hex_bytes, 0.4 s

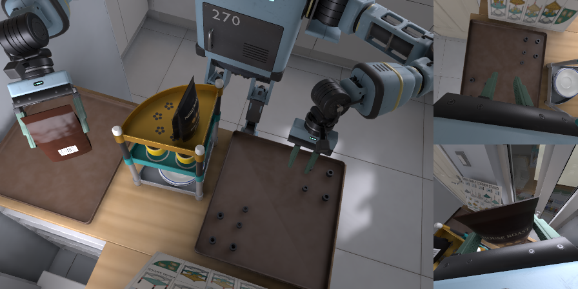R -296 638 358, 30 59 -75, -93 0 -37, 95. L 262 819 383, -15 91 -40, -93 1 37, 34. Base. Camera 1931, 4 88 47, 100 -5 0

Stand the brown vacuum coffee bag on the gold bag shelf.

93A4886F1AFE7F45D828E800800800800800800AFD800800800
